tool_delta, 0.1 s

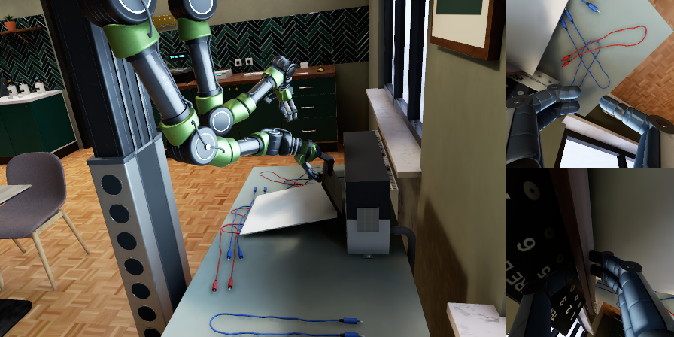R 195 518 1189, 54 83 12, -83 52 19, 4, tips 0 -16 141, 12 6 146, -12 5 146. L 110 391 1517, 16 99 3, -29 2 96, 24, tips 0 21 130, 12 -20 131, -12 -20 131. Base. Camera 679, -4 36 93, 99 11 0

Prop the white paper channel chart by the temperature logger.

R498503488486500504496t500523488i500474484m500473484 L500500500t500500500i500500500m500500501 B500500500
